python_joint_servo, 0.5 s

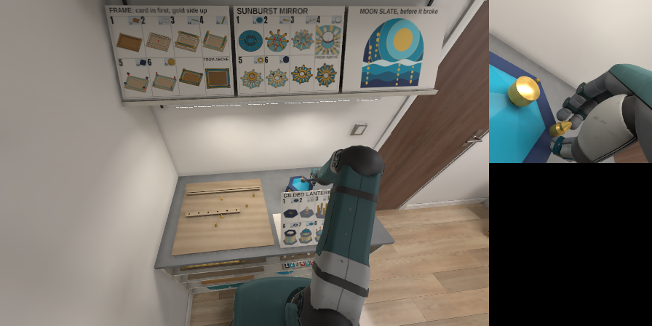R joints 22 48 98 -12 -7, 665 -229 966, 11 -12 -99, 95 -27 14, 19, tips 15 30 124, 24 64 125, 6 64 125. Torso joints 748. Base. Camera 23 174 1706, 74 1 -68, 1 -100 0
arm.servo_j([0.378, 0.836, 1.717, -0.206, -0.123])
arm.gripper.move(0.019)
arm.move_thumb(0.015, 0.030, 0.124)
arm.move_index(0.024, 0.064, 0.125)
arm.move_middle(0.006, 0.064, 0.125)
torso.move(0.748)
base.move(0.000, 0.000, 0.000)

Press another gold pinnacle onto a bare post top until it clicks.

arm.servo_j([0.347, 0.732, 1.774, -0.140, -0.118])
arm.gripper.move(0.020)
arm.move_thumb(0.015, 0.029, 0.124)
arm.move_index(0.024, 0.065, 0.125)
